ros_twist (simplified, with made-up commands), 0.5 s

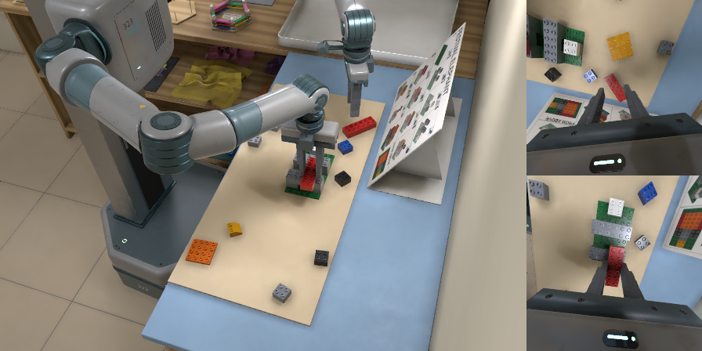R 645 -108 93, 0 0 -100, 99 15 0, 30. L 666 149 105, 0 -1 -100, -46 89 -1, 46. Camera 1011 -942 1142, -34 56 -76, 90 43 -8

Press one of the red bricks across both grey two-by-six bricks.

right_twist: {linear: {x: 0.008, y: 0.059, z: -0.038}, angular: {x: 0.00, y: 0.00, z: -0.05}}
right_gripper: {position: 0.021}
left_twist: {linear: {x: 0.016, y: 0.063, z: -0.023}, angular: {x: 0.01, y: 0.01, z: 0.12}}
left_gripper: {position: 0.046}
